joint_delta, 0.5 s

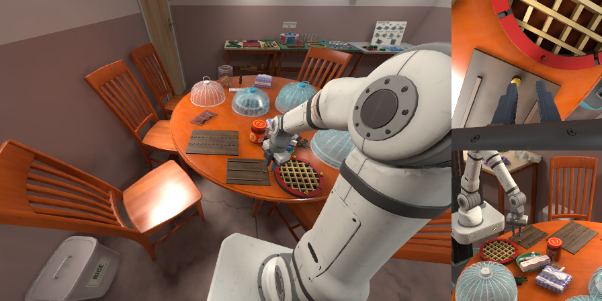R joints -13 10 126 0 45 61, 441 88 63, 0 0 -100, -74 -67 0, 23. Torso joints 325. Camera 1 171 597, 66 18 -73, 26 -96 0

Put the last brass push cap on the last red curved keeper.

R482530490505478515500
